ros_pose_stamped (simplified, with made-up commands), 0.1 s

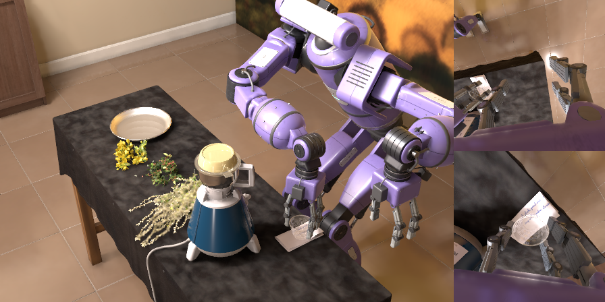R 482 339 53, 12 7 -99, -50 87 0, 65. L 401 588 191, 0 0 -100, 0 100 0, 90. Camera 1337 1375 1256, -42 -70 -58, -85 53 -3
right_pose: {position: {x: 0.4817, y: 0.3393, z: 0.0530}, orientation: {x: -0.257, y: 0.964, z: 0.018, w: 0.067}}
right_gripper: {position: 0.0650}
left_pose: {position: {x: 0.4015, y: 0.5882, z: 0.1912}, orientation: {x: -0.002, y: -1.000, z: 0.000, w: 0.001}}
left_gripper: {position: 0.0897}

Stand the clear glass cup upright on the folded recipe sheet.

right_pose: {position: {x: 0.4817, y: 0.3393, z: 0.0480}, orientation: {x: -0.256, y: 0.964, z: 0.018, w: 0.067}}
right_gripper: {position: 0.0594}
left_pose: {position: {x: 0.4014, y: 0.5883, z: 0.1912}, orientation: {x: -0.002, y: -1.000, z: 0.001, w: 0.001}}
